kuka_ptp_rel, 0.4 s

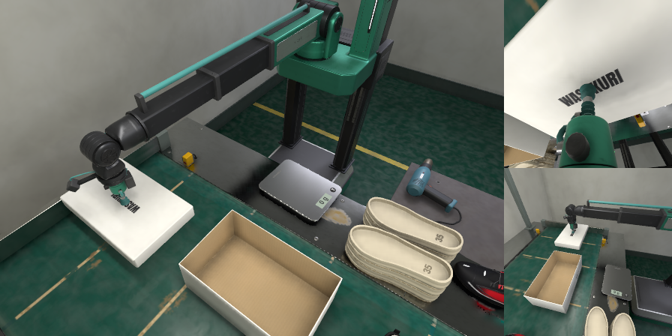R joints 3 88 216 216 0 -88 16, 961 -52 876, 0 0 -100, -32 -95 0, 0. Torso joints 600. Camera 1179 543 1547, -56 -42 -71, -60 80 0

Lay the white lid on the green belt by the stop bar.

PTP_REL {A1 0.03, A2 -3.04, A3 2.0, A4 2.0, A5 0.01, A6 3.04, A7 -0.02}
